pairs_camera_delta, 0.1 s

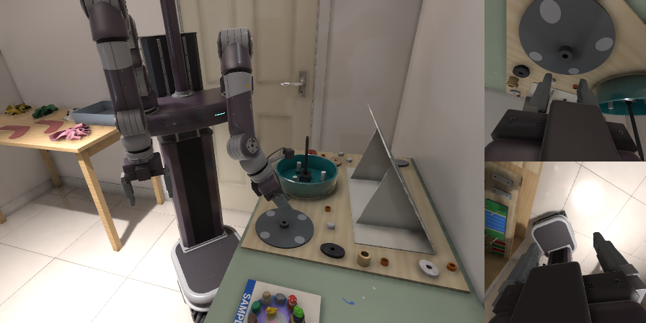R -259 99 773, 6 88 47, -95 19 -23, 94. L 125 124 775, 55 72 42, -6 -47 88, 46. Base. Camera 1367, -6 -88 -47

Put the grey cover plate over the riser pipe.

R: position x=+0 y=+0 z=+0 | L: position x=-1 y=+13 z=+0 rotation rx=-0.1 ry=+4.1 rz=-0.1 | base forward=+0 left=+0 turn_left=+0.0
